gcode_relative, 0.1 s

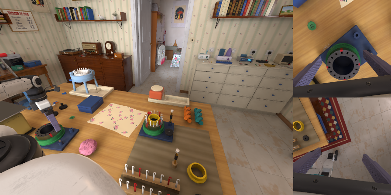R 432 -251 384, 0 0 -100, 0 -100 0, 128. L 94 797 95, 0 0 -100, 11 -99 0, 128. Base. Head 46 32. Camera 133 64 575, 59 61 -52, 72 -70 0

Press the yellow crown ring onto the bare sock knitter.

T2 G91 G1 X9.9 Y-13.5 Z12.9 A0.0 B0.0 C-1.2 S124.0
